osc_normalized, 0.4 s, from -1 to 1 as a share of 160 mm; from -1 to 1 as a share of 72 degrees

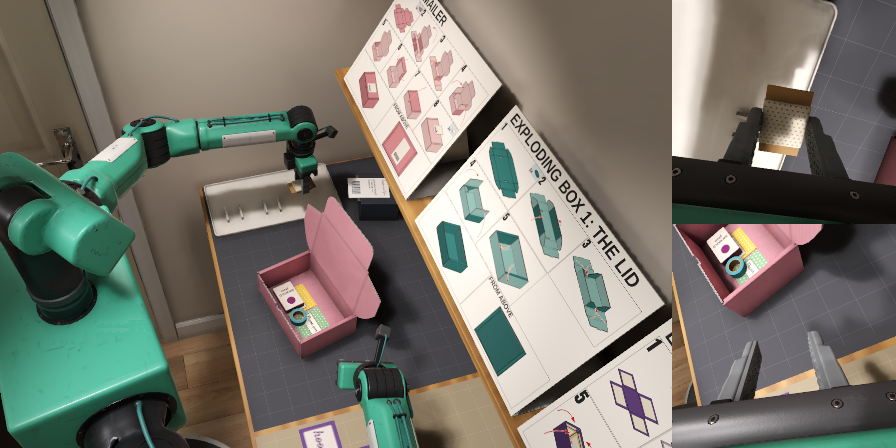R 499 -81 162, 15 62 -77, 90 -40 -15, 45. L 646 483 116, 0 1 -100, -8 -100 -1, 41. Base. Camera 141 -590 1335, 32 56 -76, 89 -46 4

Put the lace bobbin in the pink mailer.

[0.000, 0.000, 0.000, 0.000, 0.000, 0.000, 0.18, -0.448, -0.345, 0.044, 0.000, -0.001, 0.034, 0.29, 0.000, 0.000, 0.000]
